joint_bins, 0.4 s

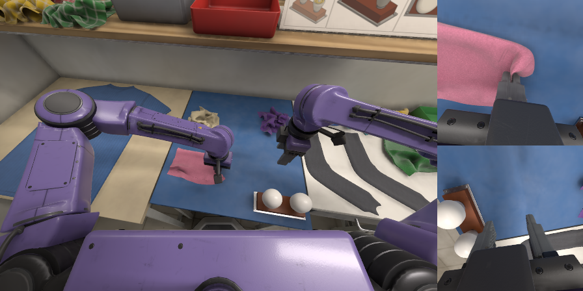R joints 116 68 79 135 -37 -113 25, 355 -210 148, 0 0 -100, 98 -19 0, 50. L joints 102 20 70 116 -62 -85 107, 359 2 13, 1 1 -100, -19 -98 -1, 3. Torso joints 625. Base. Head 0 57. Camera 119 -1 567, 54 0 -84, 0 -100 0

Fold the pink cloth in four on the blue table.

128 129 128 129 128 128 128 136 132 136 132 133 133 129 123 10 128 128 128 128 128 128
